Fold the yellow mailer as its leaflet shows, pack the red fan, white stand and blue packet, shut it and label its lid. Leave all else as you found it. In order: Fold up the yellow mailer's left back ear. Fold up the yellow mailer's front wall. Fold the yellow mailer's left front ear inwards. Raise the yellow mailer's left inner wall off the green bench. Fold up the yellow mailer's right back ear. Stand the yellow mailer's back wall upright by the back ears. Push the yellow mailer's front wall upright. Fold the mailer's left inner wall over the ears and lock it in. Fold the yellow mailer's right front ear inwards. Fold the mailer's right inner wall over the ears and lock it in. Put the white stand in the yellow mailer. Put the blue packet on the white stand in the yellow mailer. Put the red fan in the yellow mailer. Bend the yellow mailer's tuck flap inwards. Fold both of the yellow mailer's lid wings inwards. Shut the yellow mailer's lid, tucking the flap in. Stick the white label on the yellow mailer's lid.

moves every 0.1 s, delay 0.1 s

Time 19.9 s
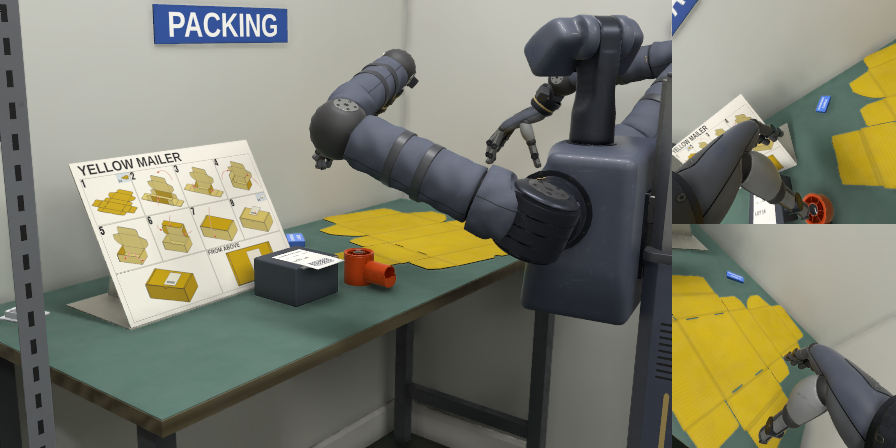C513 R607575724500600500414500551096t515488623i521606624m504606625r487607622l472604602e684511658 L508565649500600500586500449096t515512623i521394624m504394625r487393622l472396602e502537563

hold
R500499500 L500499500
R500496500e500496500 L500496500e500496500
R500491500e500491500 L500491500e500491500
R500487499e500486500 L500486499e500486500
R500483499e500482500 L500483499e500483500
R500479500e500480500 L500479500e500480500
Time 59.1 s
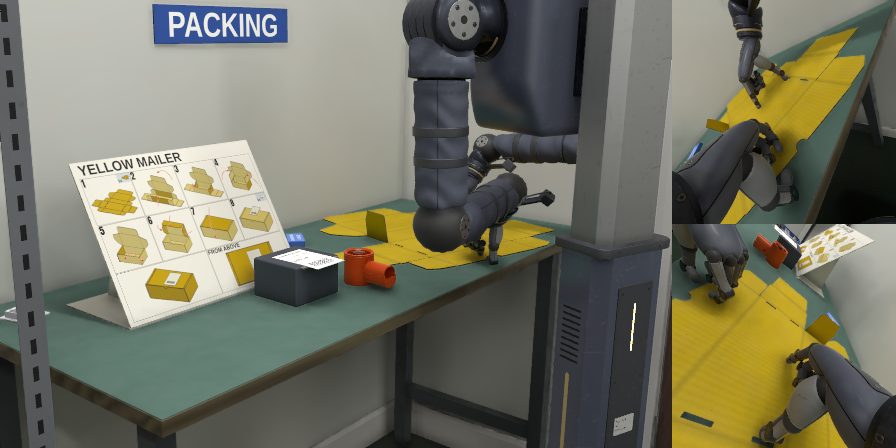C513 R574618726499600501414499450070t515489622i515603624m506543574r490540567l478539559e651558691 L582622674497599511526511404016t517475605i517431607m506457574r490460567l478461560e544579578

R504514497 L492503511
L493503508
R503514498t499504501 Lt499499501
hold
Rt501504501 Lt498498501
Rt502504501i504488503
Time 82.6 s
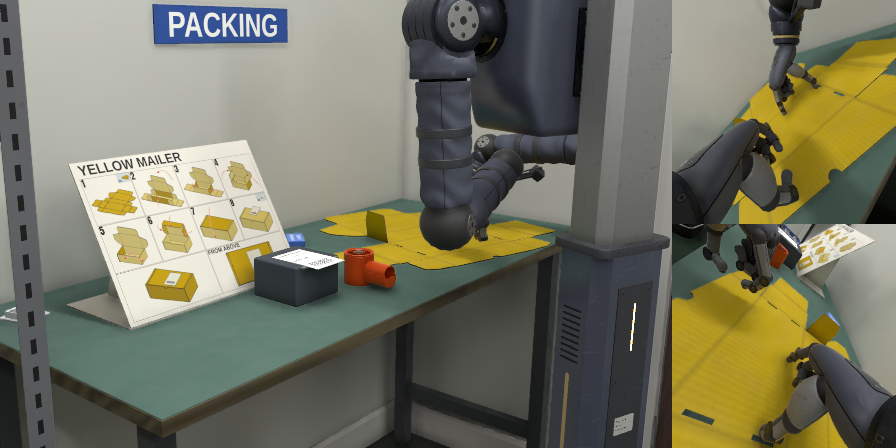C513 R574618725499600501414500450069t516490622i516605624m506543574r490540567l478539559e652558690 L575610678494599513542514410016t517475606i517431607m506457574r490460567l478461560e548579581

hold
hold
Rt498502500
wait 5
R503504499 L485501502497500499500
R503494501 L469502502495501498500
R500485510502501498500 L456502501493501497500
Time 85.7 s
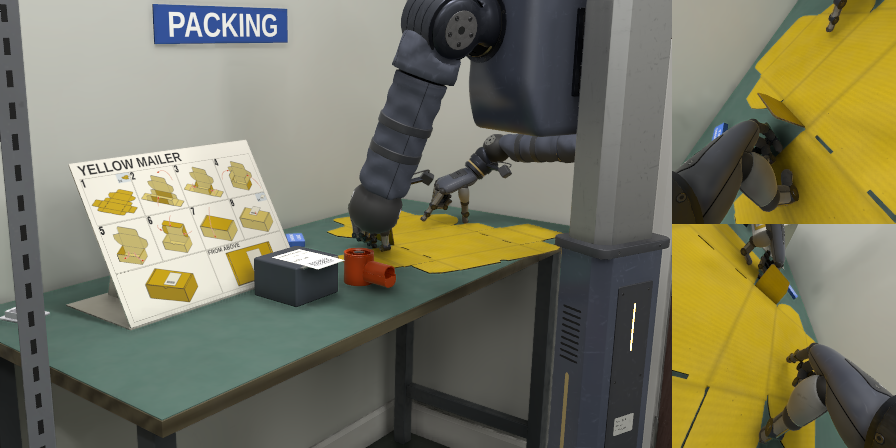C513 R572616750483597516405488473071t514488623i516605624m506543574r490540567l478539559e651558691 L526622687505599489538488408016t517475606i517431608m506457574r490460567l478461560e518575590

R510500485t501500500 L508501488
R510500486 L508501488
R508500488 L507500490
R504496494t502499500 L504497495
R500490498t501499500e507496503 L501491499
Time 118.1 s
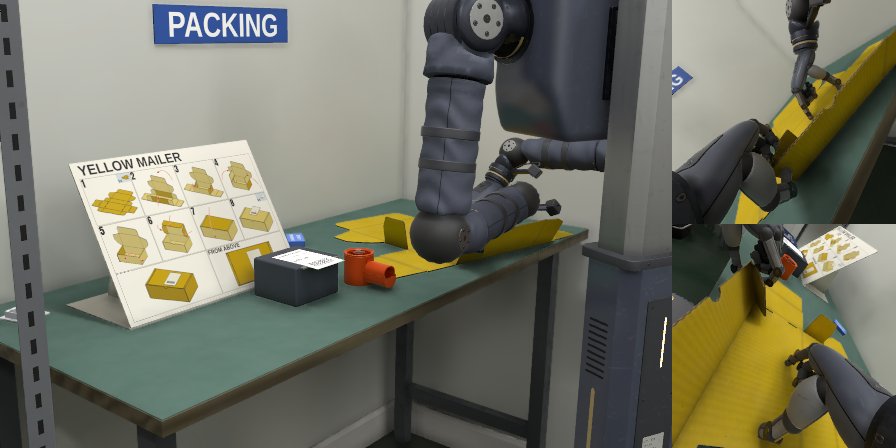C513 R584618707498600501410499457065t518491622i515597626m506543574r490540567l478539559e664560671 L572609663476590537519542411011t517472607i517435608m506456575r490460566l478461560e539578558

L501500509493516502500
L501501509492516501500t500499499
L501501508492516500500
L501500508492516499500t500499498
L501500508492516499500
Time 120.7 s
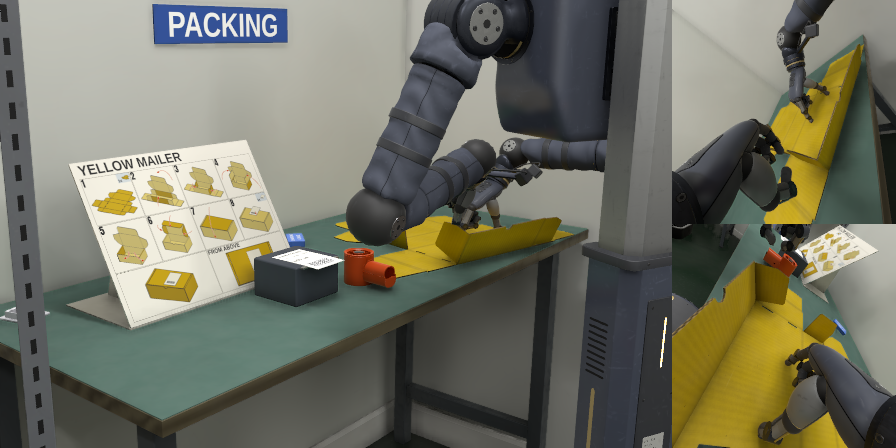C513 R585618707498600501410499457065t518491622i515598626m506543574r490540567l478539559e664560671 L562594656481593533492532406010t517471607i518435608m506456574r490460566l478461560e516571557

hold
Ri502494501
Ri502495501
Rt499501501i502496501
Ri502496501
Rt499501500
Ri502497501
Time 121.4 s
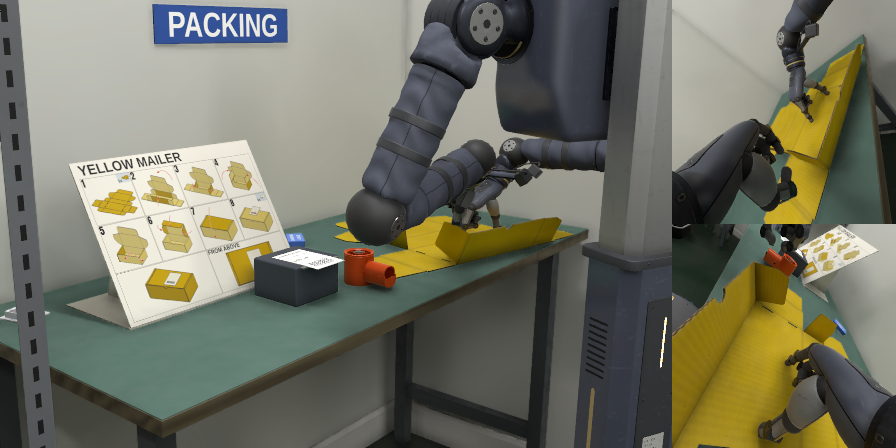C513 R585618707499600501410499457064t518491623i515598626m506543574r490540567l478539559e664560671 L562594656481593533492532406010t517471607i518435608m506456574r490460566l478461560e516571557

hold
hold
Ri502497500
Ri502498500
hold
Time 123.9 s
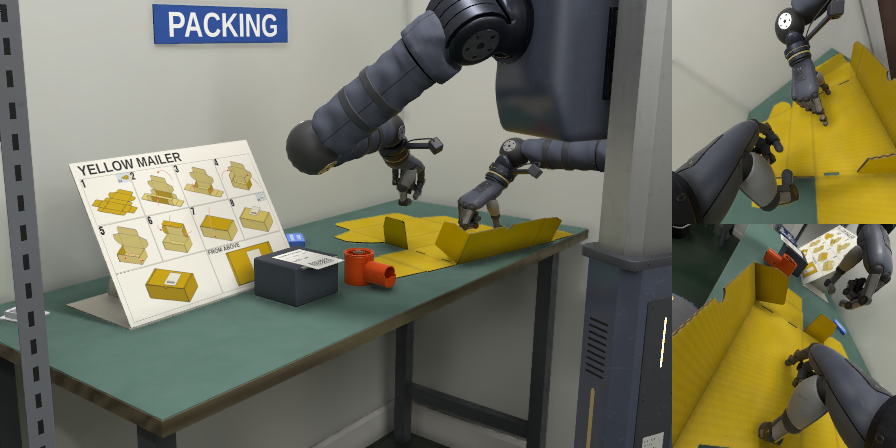C513 R585618707498600501410499457065t518491622i515598626m506543574r490540567l478539559e664560670 L540594693503599512449512415016t517475607i517431608m506456575r490460566l478461560e490545599

L490532507
Rt498501501 L499533502
L505525505
Ri502493502 L513514511
Rt498501500 L519506517
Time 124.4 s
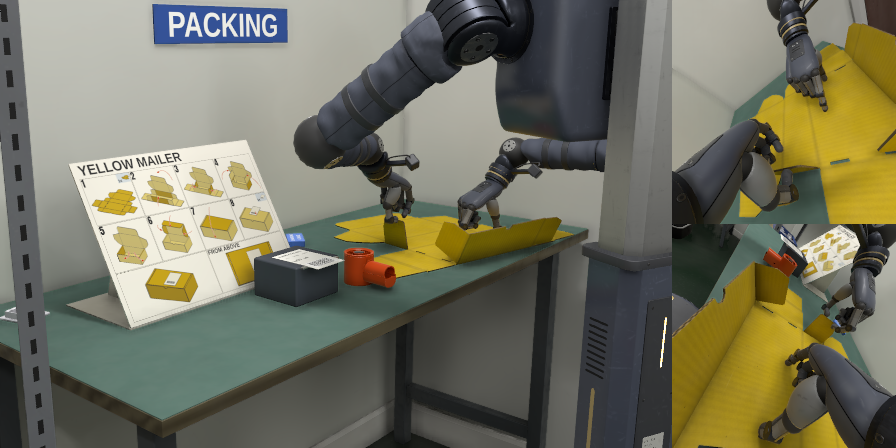C513 R584618707498600501410499457065t517491623i515598625m506543574r490540567l478539559e664560671 L538607698505599509444510417016t517475607i517431608m506456575r490460566l478461560e495548603

L522504519
L521507518
Ri502494501 L519512517
L517516516t500501500
L514521513
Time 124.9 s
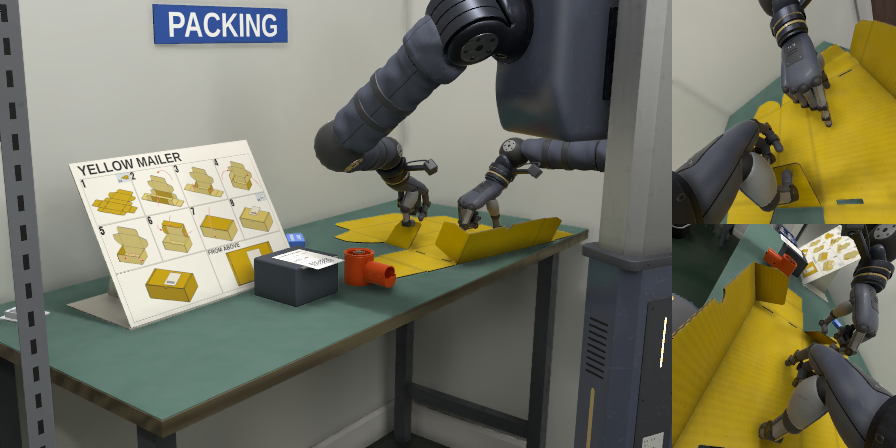C513 R584618707498600501410499457065t517491623i515598626m506543574r490540567l478539559e664560671 L551612707505599509444510417016t517475607i517431608m506456575r490460566l478461560e505551612

Rt499501500 L511524510
L507524507t499500500
L502519505
L496502501500497500500
L491490497500494499500
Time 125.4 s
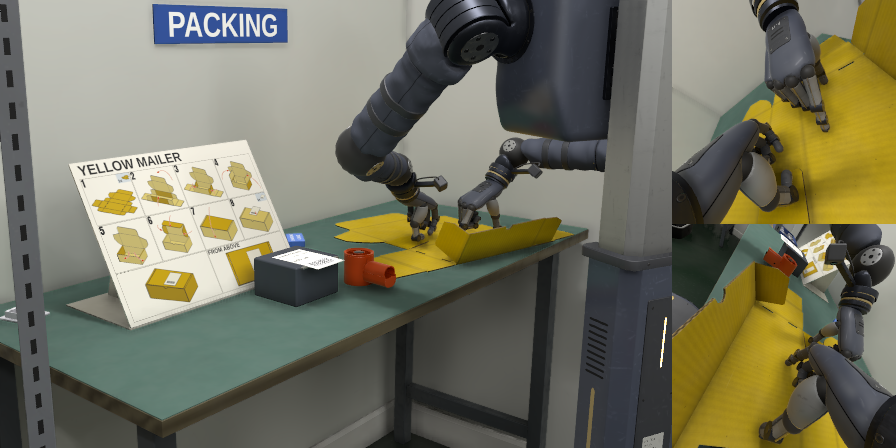C513 R585618707498600501410499457064t516491622i515598625m506543574r490540567l478539559e664560670 L554620710505599509445510417016t517475605i517431608m506456575r490460566l478461560e511553615

Ri503493502 L486478494500491499500
L482473490500490500500
L480478487500491500500
L478487487500492500500t501500500
Ri502494501 L478493487500493500500
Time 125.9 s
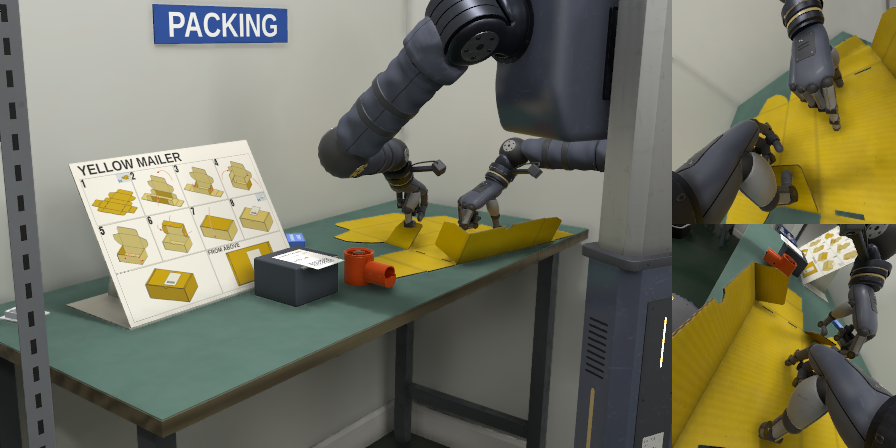C513 R584618707498600501410499457064t517491622i515598626m506543574r490540567l478539559e664560671 L546608704504599510459511409017t516476606i517431608m506456575r490460566l478461560e501553605

L480496488499495500500
L483489490499496499500
L487480493500496499500
L491477496500496500500
Ri502493502 L494480498
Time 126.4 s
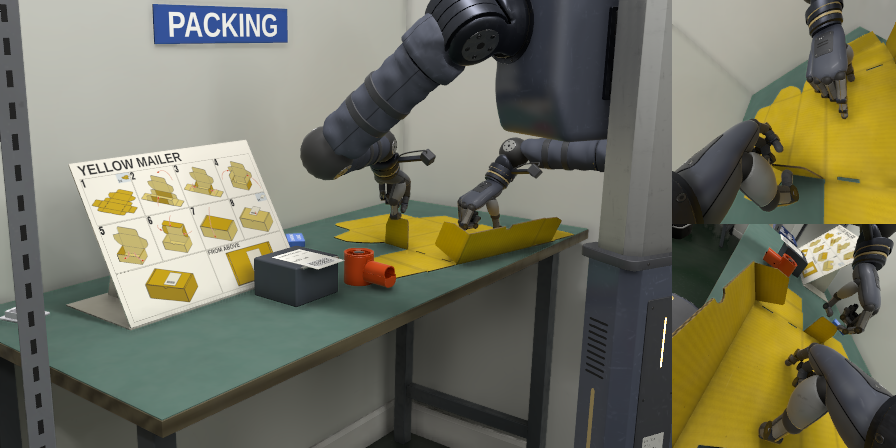C513 R584618707498600501410499457064t517491622i515598625m506543574r490540567l478539559e664560671 L537601698503599511468511406016t517475606i517431608m506456575r490460566l478461560e495551597

L497488500
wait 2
Ri502494501
hold
Ri502495501
hold
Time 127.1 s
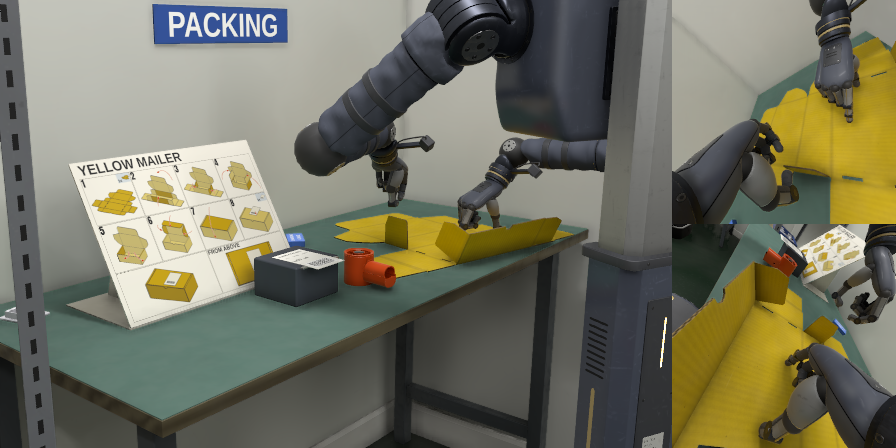C513 R584618707499600501410499457065t517491622i515598625m506543574r490540567l478539559e664560671 L536596697503599510469511406016t517475606i517431608m506456575r490460566l478461560e494550597

hold
hold
hold
Ri502494501
hold
hold
Ri502493502
hold
hold
Rt499500500
hold
hold
hold
Ri502494501
hold
hold
hold
Rt500501500
hold
Ri502493502
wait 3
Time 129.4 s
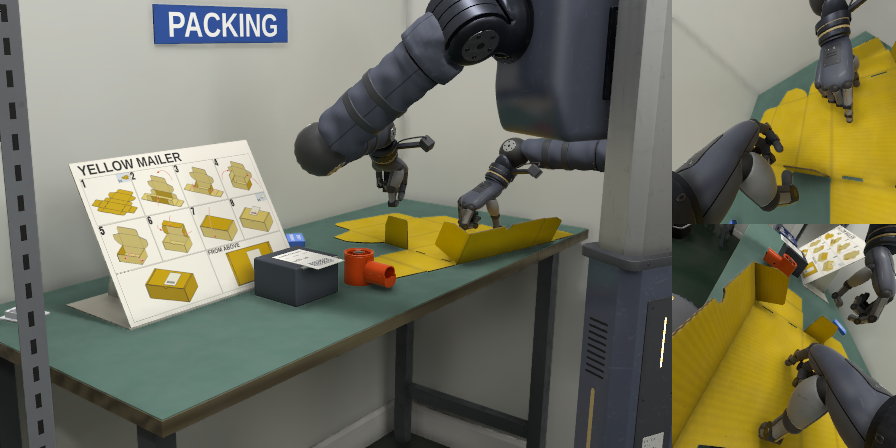C513 R584618707498600501410499457065t517491622i515598626m506543574r490540567l478539559e664560671 L536596697503599510469511406016t517475606i517431608m506456575r490460566l478461560e494550597

Ri502494501
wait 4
L498502500
L494504489500502500500
Ri502493502 L489506475500504500500e484493477
L484508462499506500500
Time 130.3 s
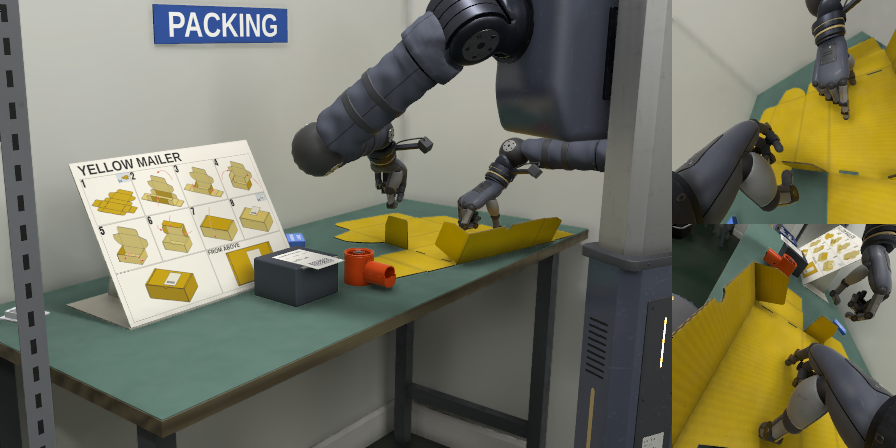C513 R584618707498600501410499457065t517491622i516598626m506543574r490540567l478539559e664560671 L534597692503599511466511407016t517475606i517431608m506456575r490460566l478461560e490549592

L481509454499507499500
L480510451500508499500
Ri502494501 L480510451500508500500
L480510452499508500500
Ri502495501 L481512454499508500500
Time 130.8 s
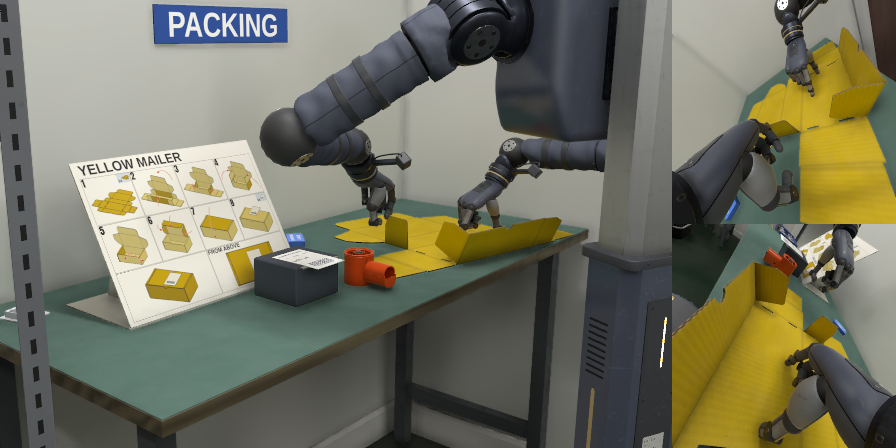C513 R584618707498600501410499457065t517491622i516598626m506543574r490540567l478539559e664560671 L524601665504599510453511412016t517475606i517431608m506456575r490460566l478461560e479539568

L484524463499506500500
L489535475499504499500
L494537489
L498533499
L500525502
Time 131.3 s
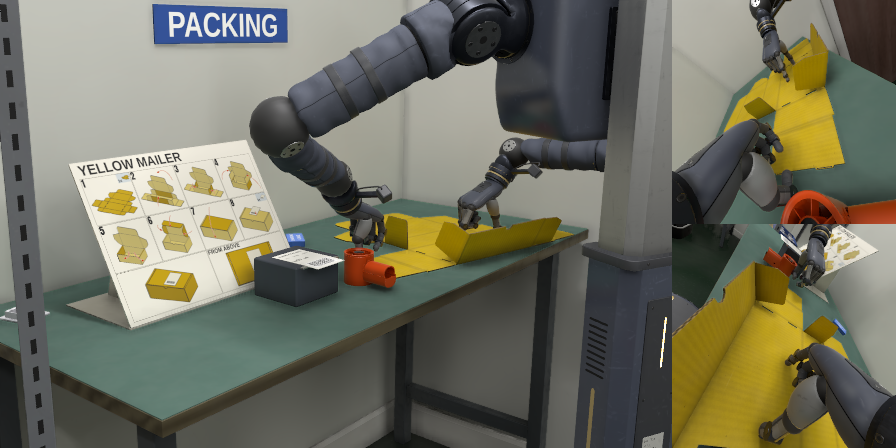C513 R584618707498600501410499457065t517491622i516598626m506543574r490540567l478539559e664560671 L519617652506599509448511416016t517475606i517431608m506456575r490460566l478461560e479538561

L500517502
Ri502494501 L500512502
L500509502
L501505503
Ri501493502 L503503504
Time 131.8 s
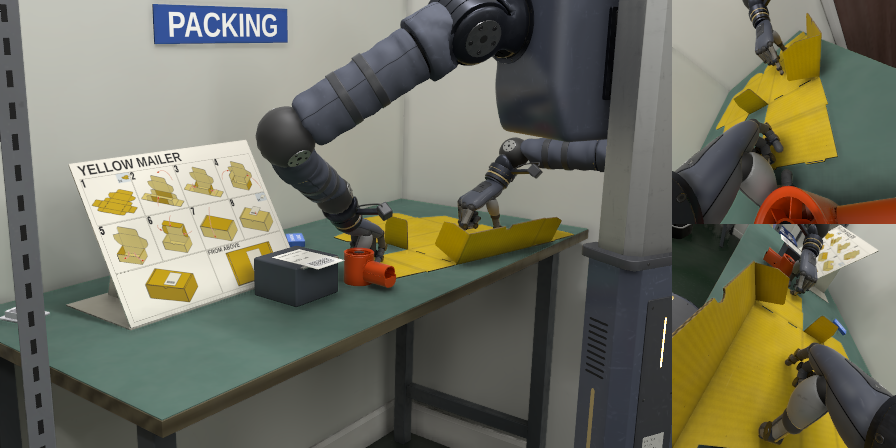C513 R584618707498600501410499457065t517491622i515598625m506543574r490540567l478539559e664560671 L519622653505599509448511416016t517475606i518431608m506456575r490460566l478461560e481540563

R502516497 L507503507t500500501
R501516497 L508503508i499499500
L505503506
hold
Rt499498501i503496501
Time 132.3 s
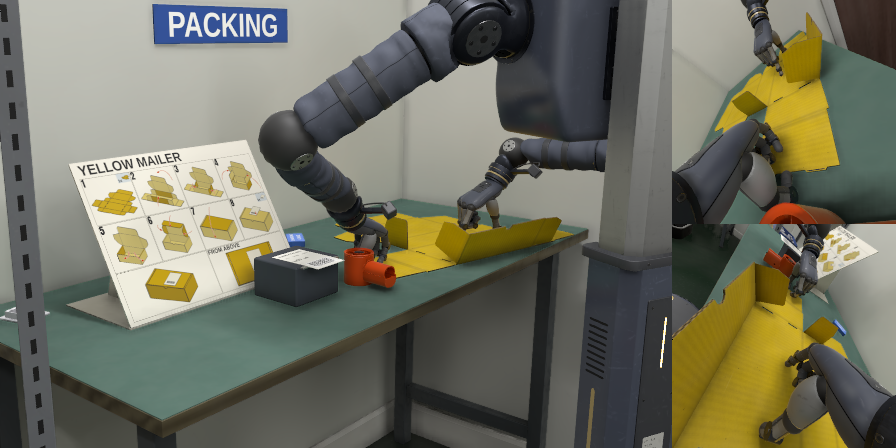C513 R584618707498600501410498457063t517492622i515596626m506543574r490540567l478539559e664560670 L521622654505599509447510415018t516476606i517431608m506456575r490460566l478461560e481542564

Rt499496501i503497501
R502516498t498497500
Rt499498499i503498500
Rt499499499i503499500 L503501504
Rt500499499i503500500 L502497503t502498500
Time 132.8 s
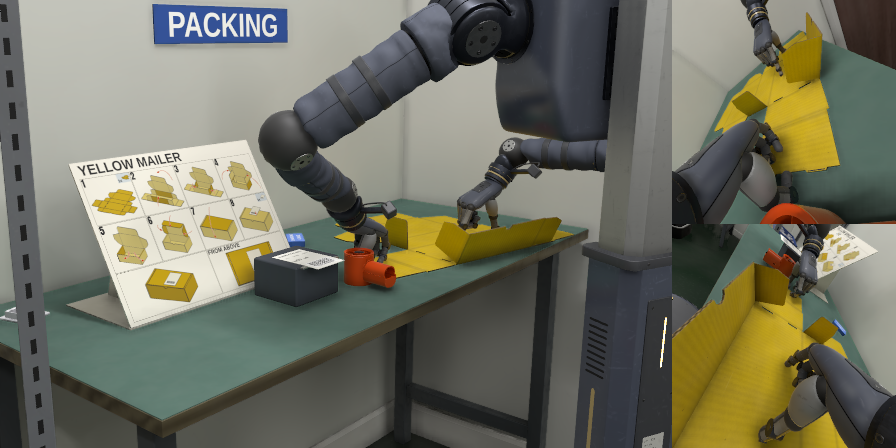C513 R584618707498600501410499457067t515488623i515596626m506543574r490540567l478539559e664560670 L521622654505600509447510416018t516476607i517431608m506456575r490460566l478461560e481542564

Rt499499500 L502492503
L502486504t502497499
Rt499501500i502498501 L504482505501500499500
Rt500502500i502497501 L506481506502500499500t502495498
Rt500502500 L509481508503500498500t503495498
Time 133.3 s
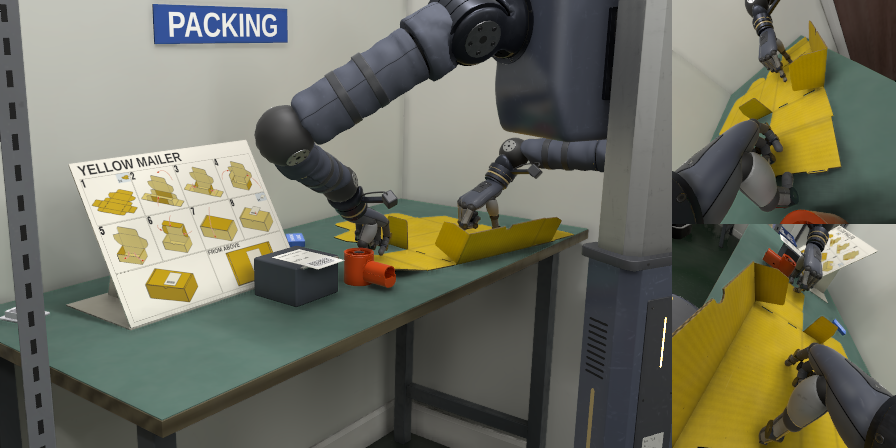C513 R584618707498600501410499457067t515488622i515597626m506543574r490540567l478539559e664560670 L523614655506599511447512416019t516478607i517431608m506456575r490460566l478461560e480539563

Rt501503501 L511481510503500497500t503494498
R503516498t501503501 L513482512503500497500t503494498
R504516499t501503501 L514485513503500498500
Rt501503501 L505491505503500498500t503493498
Rt501503500 L491499494503500497500t503494499
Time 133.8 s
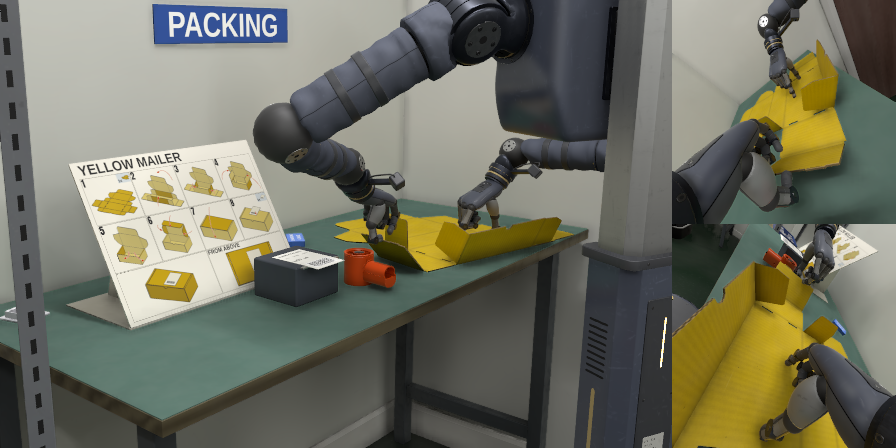C513 R584618707498600501410499457065t515491623i516598626m506543574r490540567l478539559e664560671 L527606658509598516447518417015t518474605i517430608m506456575r490460566l478461560e479538563

Rt501501500 L482510488504500497500t500499501
Ri502495501 L482519488506500496500t498503502
L485526492505499496500t498504501
L491530497503499498500e513520492
Ri502494502 L500528502502500499500e515524496
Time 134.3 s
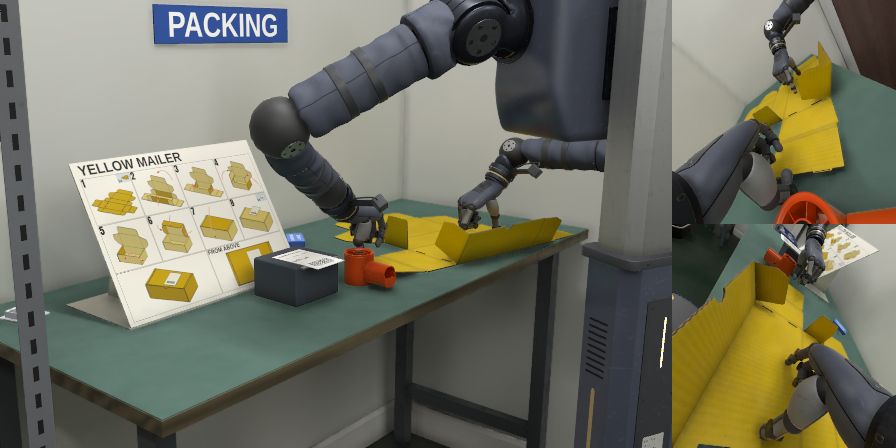C513 R584618707499600501410499457065t516491623i516599625m506543574r490540567l478539559e664560671 L520617653515596524449529419016t517475606i517430608m506456575r490460566l478461560e481539557

Ri502493502 L507518506e509516504
L509506510e503506509
L509501510e500501510
L507497508e497497508
L505490505e493491507
